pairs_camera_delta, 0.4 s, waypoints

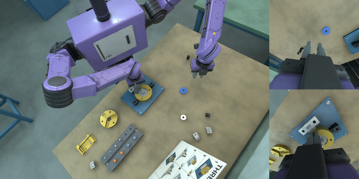R 17 -17 930, 15 40 90, 94 -34 0, 6. L 332 -76 830, 16 41 90, -99 5 15, 25. Base. Camera 898, -15 -41 -90

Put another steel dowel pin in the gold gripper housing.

R: position x=+1 y=+1 z=+2 grip=+20 | L: position x=+0 y=+0 z=+0 | base forward=+0 left=+0 turn_left=+0.0
